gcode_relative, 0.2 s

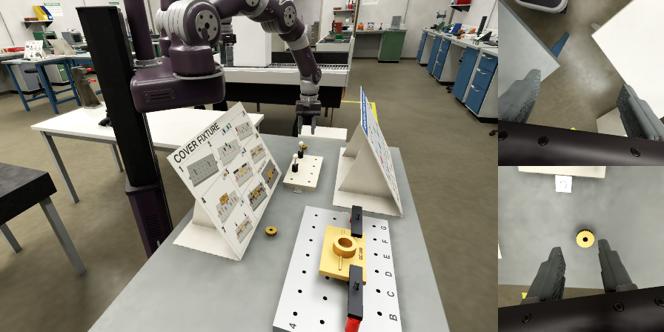R 506 3 89, -2 -1 -100, -90 43 1, 42. L 278 333 333, -1 0 -100, -1 100 0, 94. Base. Camera -58 -899 521, 28 82 -49, 94 -34 -4

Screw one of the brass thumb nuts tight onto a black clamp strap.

T1 G91 G1 X4.8 Y4.7 Z-11.7 A-0.1 B-0.1 C0.2 S41.9
